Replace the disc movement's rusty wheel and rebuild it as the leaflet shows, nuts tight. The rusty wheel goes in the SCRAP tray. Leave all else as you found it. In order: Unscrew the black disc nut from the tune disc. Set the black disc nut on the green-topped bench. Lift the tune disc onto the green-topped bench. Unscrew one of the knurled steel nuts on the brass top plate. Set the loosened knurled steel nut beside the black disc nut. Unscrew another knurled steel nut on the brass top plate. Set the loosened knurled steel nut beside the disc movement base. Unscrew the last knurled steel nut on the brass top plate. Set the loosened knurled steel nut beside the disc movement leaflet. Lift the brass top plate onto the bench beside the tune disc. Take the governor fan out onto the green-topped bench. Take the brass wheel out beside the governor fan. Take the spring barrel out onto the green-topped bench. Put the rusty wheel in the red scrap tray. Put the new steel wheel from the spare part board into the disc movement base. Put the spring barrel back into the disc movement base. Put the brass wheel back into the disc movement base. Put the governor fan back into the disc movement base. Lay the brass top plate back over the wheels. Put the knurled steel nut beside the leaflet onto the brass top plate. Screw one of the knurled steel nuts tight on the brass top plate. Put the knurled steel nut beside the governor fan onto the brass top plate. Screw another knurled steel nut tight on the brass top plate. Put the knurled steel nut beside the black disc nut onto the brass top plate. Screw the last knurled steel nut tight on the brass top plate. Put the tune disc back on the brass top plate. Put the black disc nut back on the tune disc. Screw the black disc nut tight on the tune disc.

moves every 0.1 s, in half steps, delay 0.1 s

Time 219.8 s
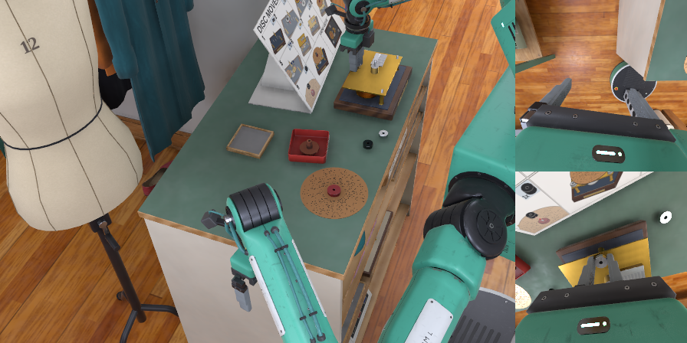C548 R541785604500600500562500579023e633716616 L478752406501600500557500582110e515737331

R503498500501608499500
R501498499501608499500e496492499
R501498499501610499500
R501498499501608499500e492488497
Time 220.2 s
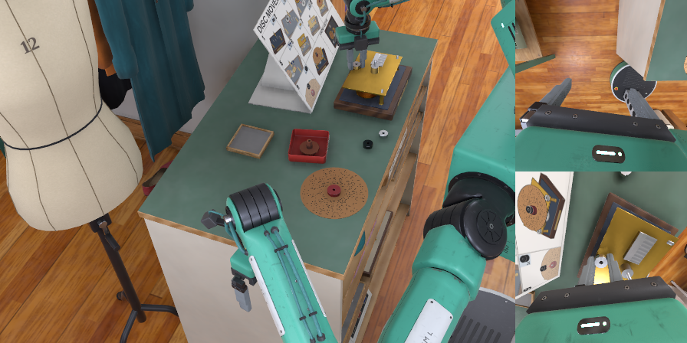C548 R541785604500600499600500508023e633715616 L478752406501600500557500582110e515737331

R501498499501608499500
R501498499501608499500
R501498499500610500500e494490497
R501498499500608500500
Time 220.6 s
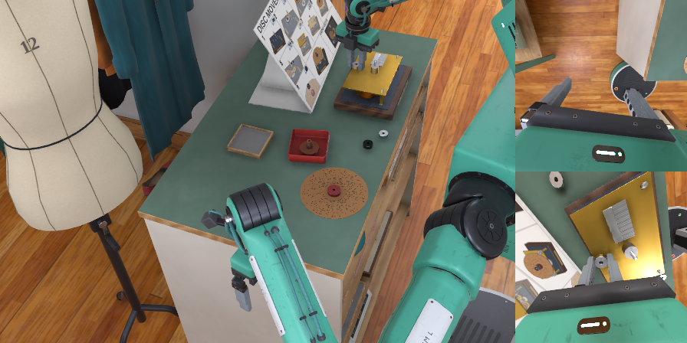C548 R541785604500600500573500431023e632713616 L478752406501600500557500582110e515737331

R501498499500610500500
R501498499500610500500e494490497
R501498499500610500500
R501498499500608500500
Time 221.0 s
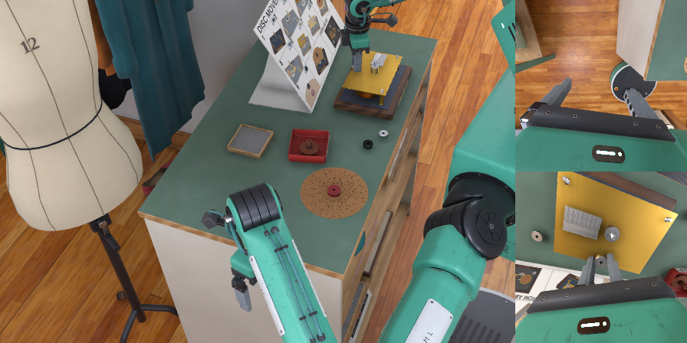C548 R541785604500600500498500400023e632711615 L478752406501600500557500582110e515737331

R501498499501610499500e492488497
R501498499501608499500
R501498499500610500500
R501498499501608499500e493488496
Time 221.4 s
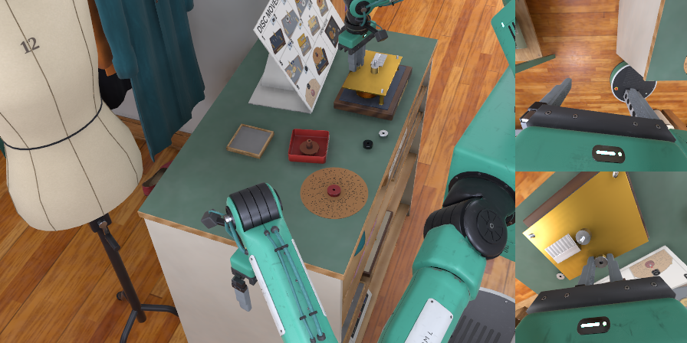C548 R541785604500600500425500434023e632709615 L478752406501600500557500582110e515737331

R501498499501608499500
R501498499501610499500e490486496
R501498499501610499500
R501498499501610499500e490488496
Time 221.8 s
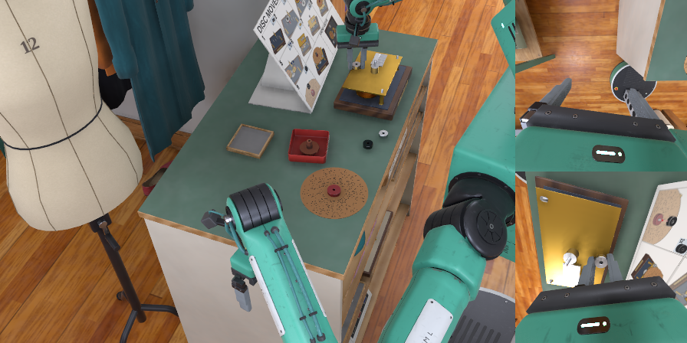C548 R541785604500600500401500512023e631706614 L478752406501600500557500582110e515737331

R503498500499608499500
R503498500499602499510e492484494
R503498500500564500507
R501498499500522500500
